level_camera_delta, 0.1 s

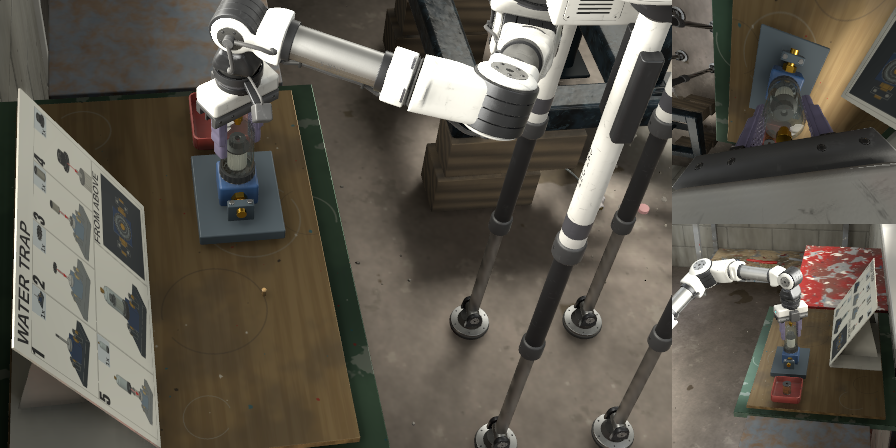R -58 1190 1160, 0 100 0, -78 0 -63, 49. Base. Camera 1338, 6 76 65, 100 -7 0

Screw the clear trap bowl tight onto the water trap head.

R500500500500559500487 B500500500
